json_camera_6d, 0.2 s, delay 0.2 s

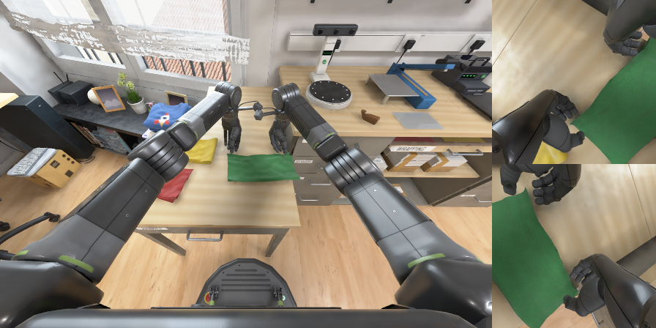R 147 -58 695, 33 90 29, -31 -19 93, 34, tips 15 22 124, 21 71 125, 4 71 125, -13 72 122, -28 74 109. L -52 -61 697, -12 96 25, -16 23 -96, 34, tips 14 -22 124, 21 -71 125, 4 -72 125, -13 -72 122, -27 -74 109. Base. Head 0 49. Camera 1339, 0 -60 -80
{"right": {"position": [0.147, -0.058, 0.695], "rotation": [-0.893, 0.396, -0.214, -0.308, -0.192, 0.932], "gripper": 0.034, "thumb": [0.015, 0.022, 0.124], "index": [0.021, 0.071, 0.125], "middle": [0.004, 0.071, 0.125], "ring": [-0.013, 0.072, 0.122], "little": [-0.028, 0.074, 0.109]}, "left": {"position": [-0.052, -0.061, 0.697], "rotation": [0.980, 0.158, -0.122, -0.156, 0.231, -0.960], "gripper": 0.034, "thumb": [0.014, -0.022, 0.124], "index": [0.021, -0.071, 0.125], "middle": [0.004, -0.072, 0.125], "ring": [-0.013, -0.072, 0.122], "little": [-0.027, -0.074, 0.109]}, "base": [0.000, 0.000, 0.000], "head": [0.001, 0.850]}

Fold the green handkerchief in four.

{"right": {"position": [0.140, -0.079, 0.666], "rotation": [-0.864, 0.442, -0.241, -0.393, -0.295, 0.871], "gripper": 0.038, "thumb": [0.015, 0.021, 0.124], "index": [0.021, 0.073, 0.125], "middle": [0.004, 0.073, 0.125], "ring": [-0.013, 0.074, 0.122], "little": [-0.028, 0.076, 0.109]}, "left": {"position": [-0.052, -0.082, 0.669], "rotation": [0.980, 0.160, -0.120, -0.171, 0.360, -0.917], "gripper": 0.038, "thumb": [0.015, -0.020, 0.124], "index": [0.021, -0.073, 0.125], "middle": [0.004, -0.074, 0.125], "ring": [-0.013, -0.074, 0.122], "little": [-0.027, -0.075, 0.109]}, "base": [0.000, 0.000, 0.000], "head": [0.002, 0.850]}
